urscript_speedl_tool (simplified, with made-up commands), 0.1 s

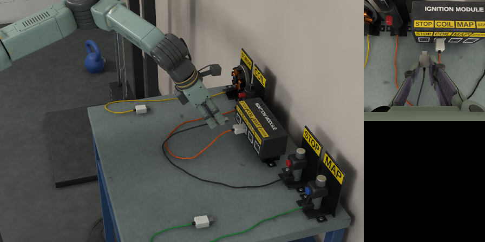R 88 807 1120, 47 87 15, 30 0 -95, 21. Camera 883, 0 59 81, 100 0 0

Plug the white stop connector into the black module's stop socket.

speedl(in_tool([0.039, -0.009, 0.043, 0.00, 0.00, 0.00]), a=5)
rq_move(255)
